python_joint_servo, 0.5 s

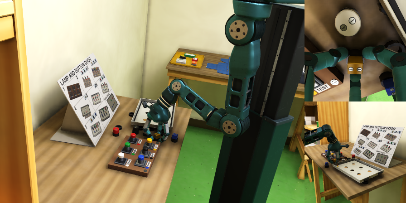R joints 71 -12 123 31 -84 132, 219 -229 15, 0 0 -100, -95 32 0, 28, tips 0 -22 152, 19 11 152, -20 12 152. Torso joints 744. Base. Camera 887 677 696, -52 -75 -42, -84 53 9
arm.servo_j([1.235, -0.213, 2.139, 0.534, -1.471, 2.304])
arm.gripper.move(0.028)
arm.move_thumb(0.000, -0.022, 0.152)
arm.move_index(0.019, 0.011, 0.152)
arm.move_middle(-0.020, 0.012, 0.152)
torso.move(0.744)
base.move(0.000, 0.000, 0.000)

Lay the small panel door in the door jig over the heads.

arm.servo_j([1.240, -0.194, 2.209, 0.541, -1.549, 2.338])
arm.gripper.move(0.045)
arm.move_thumb(0.000, -0.031, 0.152)
arm.move_index(0.027, 0.015, 0.152)
arm.move_middle(-0.027, 0.016, 0.152)
